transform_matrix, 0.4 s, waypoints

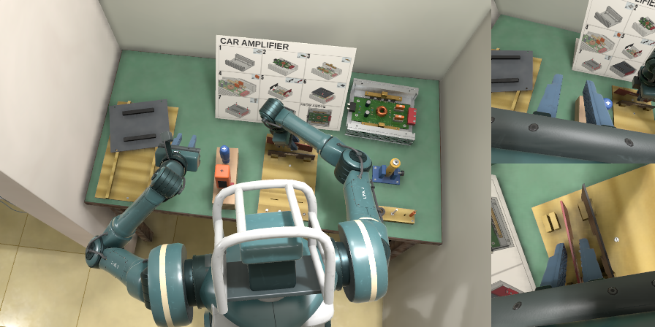R 512 -170 43, -17 -37 -91, -93 35 3, 19. L 462 163 293, 78 -22 -58, -27 -96 1, 30. Base. Camera -103 48 1539, 35 -3 -93, -13 -99 -2
right matrix: -0.312 -0.934 -0.172 0.512 -0.858 0.355 -0.371 -0.170 0.408 0.032 -0.912 0.043; gripper: 0.019
left matrix: 0.561 -0.269 0.783 0.462 -0.152 -0.963 -0.222 0.163 0.814 0.006 -0.581 0.293; gripper: 0.030
base: 0.000 0.000 0.000

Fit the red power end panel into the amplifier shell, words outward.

right matrix: -0.312 -0.934 -0.171 0.512 -0.858 0.355 -0.371 -0.170 0.407 0.031 -0.913 0.043; gripper: 0.000
